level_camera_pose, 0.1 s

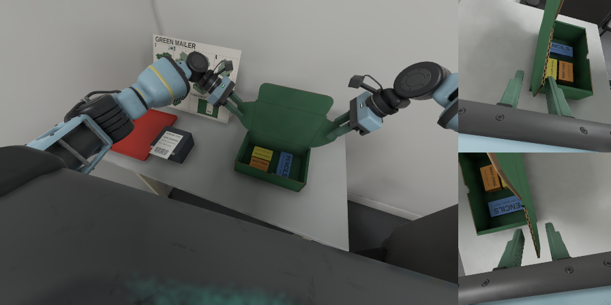R 324 387 356, -39 90 17, 38 -1 92, 34. L 45 404 470, 74 60 -29, -36 0 -93, 34. Base. Head 16 55. Camera 563, 0 82 57, 100 0 0
R581597339461590517538499592034 L511601368574560471464500407034 B500500500 E500500

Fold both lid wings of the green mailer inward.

R581597339462591517538498592000 L511601367574560471464500407000
